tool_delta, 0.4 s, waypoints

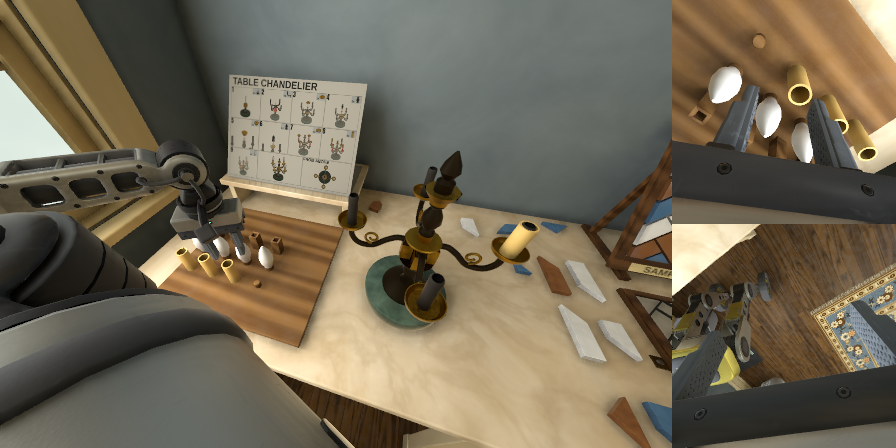R 439 69 -145, 0 100 0, 80 0 -60, 110. L -235 380 314, 0 100 1, -97 0 -23, 44. Base. Head 36 44. Camera 510, 0 69 72, 100 0 0

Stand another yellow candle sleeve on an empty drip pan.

R500500500 L490521531500500500500
